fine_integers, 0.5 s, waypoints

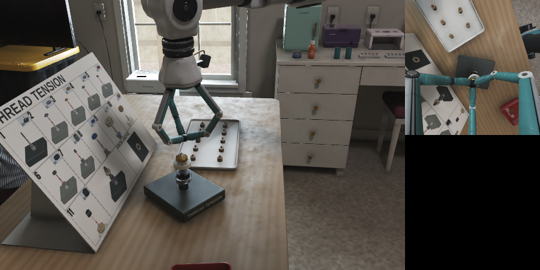R 570 -61 115, 0 -1 -100, -67 75 -1, 10, tips 0 -11 166, 10 6 166, -10 6 166. Base. Camera 300 582 494, 30 -84 -45, -95 -32 -3
56955,-6081,11494,11189,-29339,98,1043,0,-1141,16622,995,596,16629,-1022,597,16619,0,0,0

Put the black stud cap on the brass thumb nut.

56916,-4214,9763,11061,-29405,-48,0,0,-694,16396,411,246,16370,-510,241,16362,-3,-19,2
